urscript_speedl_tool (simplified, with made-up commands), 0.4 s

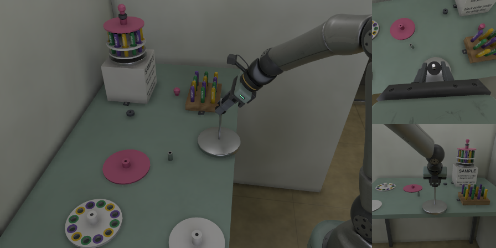R 101 610 852, -60 78 15, 24 -1 97, 35. Base. Camera 767, -1 62 78, 100 2 0

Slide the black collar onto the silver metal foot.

speedl(in_tool([-0.111, 0.000, 0.135, 0.00, 0.03, 0.00]), a=5)
rq_move(198)
set_base([0.000, 0.000, 0.000])
